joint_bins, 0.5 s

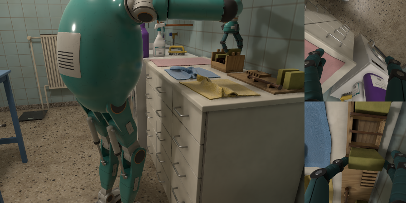R joints 67 68 -46 77 83 -99 50, 519 -404 984, 1 0 -100, 88 -47 1, 77, tips 0 -21 145, 12 82 143, -12 65 146. L joints 72 80 -50 122 92 -93 -31, 400 272 1031, 14 0 -99, 0 100 0, 126, tips 0 75 145, 12 -74 147, -12 -74 147. Torso joints 487. Base. Camera -716 -889 1133, 72 61 -34, 64 -77 -1

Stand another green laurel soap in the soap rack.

119 125 127 128 124 138 128 125 128 128 128 128 128 128 128 128 128 128 128 128 128 128 128 128 255 128 128 128 128 128 128 128 128 128 128 128 128 128
